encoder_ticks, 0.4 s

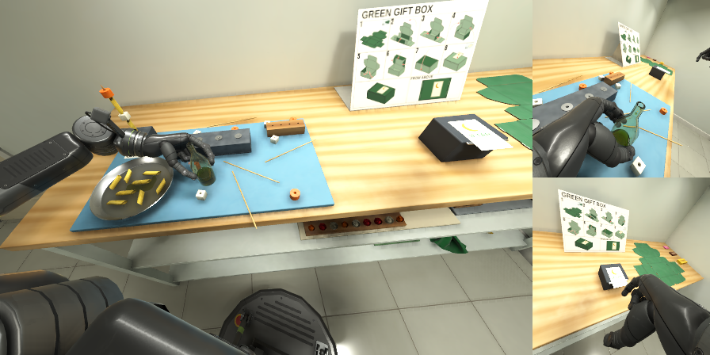R joints 140 70 -94 113 89 -87 67, 468 -306 230, 9 24 -97, 95 -32 0, 51, tips 15 -1 125, 15 87 122, 6 44 74, -10 40 66, -22 39 60. L joints 120 101 -113 114 142 -54 -2, 372 303 64, -22 -79 -57, -96 27 0, 44, tips 16 -15 125, 24 -74 125, 6 -75 126, -10 -43 56, -22 -42 51. Torso joints 181. Base. Head 20 43. Camera 151 28 396, 57 25 -79, 34 -94 -6
3644,2845,981,3332,3064,1055,2807,51,15,-1,125,15,87,122,6,44,74,-10,40,66,-22,39,60,3412,3195,767,3347,3661,1434,2028,44,16,-15,125,24,-74,125,6,-75,126,-10,-43,56,-22,-42,51,181,0,0,2048,2275,2537

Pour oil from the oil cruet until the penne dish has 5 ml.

3601,2765,982,3426,3035,1088,2969,27,15,16,107,16,70,108,6,44,74,-10,40,66,-21,39,60,3417,3193,783,3320,3669,1402,2027,63,16,-5,124,23,-87,125,6,-87,126,-10,-42,58,-21,-40,55,181,0,0,2048,2275,2537
